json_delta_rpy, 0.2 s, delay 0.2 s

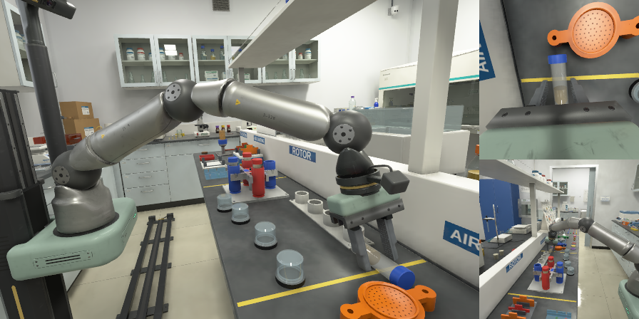R 648 -428 22, 16 -21 -97, -99 0 -16, 44. Camera 342 -735 283, 22 96 -20, 97 -23 -5

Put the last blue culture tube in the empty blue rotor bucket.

{"arm": {"position": {"x": 0.2, "y": 0.1, "z": -0.4}, "grip": 0.17}}
